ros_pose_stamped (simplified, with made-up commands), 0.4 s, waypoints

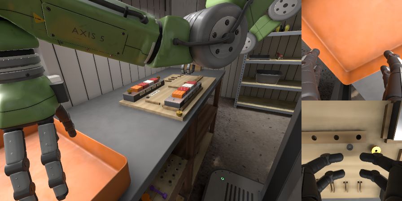R 463 -253 926, -1 0 -100, 0 100 0, 29, tips 19 -22 131, 18 22 131, -18 23 130, -18 -22 131. L 412 597 967, 0 0 -100, 83 -56 0, 126, tips 18 74 147, 18 -74 147, -18 -74 147, -18 74 147. Base. Camera 156 652 1152, 52 -75 -40, -83 -55 -6
right_pose: {position: {x: 0.4635, y: -0.2534, z: 0.9264}, orientation: {x: 0.001, y: -1.000, z: -0.001, w: 0.003}}
right_gripper: {position: 0.0288}
right_thumb: {thumb_x: 0.0186, thumb_y: -0.0223, thumb_z: 0.1308}
right_index: {index_x: 0.0184, index_y: 0.0225, index_z: 0.1308}
right_middle: {middle_x: -0.0184, middle_y: 0.0226, middle_z: 0.1304}
right_ring: {ring_x: -0.0184, ring_y: -0.0217, ring_z: 0.1307}
left_pose: {position: {x: 0.4124, y: 0.5972, z: 0.9672}, orientation: {x: 0.883, y: 0.469, z: -0.001, w: 0.001}}
left_gripper: {position: 0.1261}
left_thumb: {thumb_x: 0.0184, thumb_y: 0.0740, thumb_z: 0.1466}
left_index: {index_x: 0.0184, index_y: -0.0741, index_z: 0.1465}
left_middle: {middle_x: -0.0184, middle_y: -0.0741, middle_z: 0.1465}
left_ring: {ring_x: -0.0184, ring_y: 0.0741, ring_z: 0.1465}
base: {forward: 0.0000, left: 0.0000, turn_left: 0.000}

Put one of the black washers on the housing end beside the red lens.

right_pose: {position: {x: 0.4651, y: -0.2587, z: 0.8652}, orientation: {x: -0.007, y: -1.000, z: 0.001, w: -0.001}}
right_gripper: {position: 0.0279}
right_thumb: {thumb_x: 0.0186, thumb_y: -0.0221, thumb_z: 0.1308}
right_index: {index_x: 0.0184, index_y: 0.0226, index_z: 0.1307}
right_middle: {middle_x: -0.0184, middle_y: 0.0232, middle_z: 0.1307}
right_ring: {ring_x: -0.0184, ring_y: -0.0221, ring_z: 0.1308}
left_pose: {position: {x: 0.4125, y: 0.5975, z: 0.9670}, orientation: {x: 0.883, y: 0.469, z: -0.001, w: 0.001}}
base: {forward: 0.0000, left: 0.0001, turn_left: 0.000}
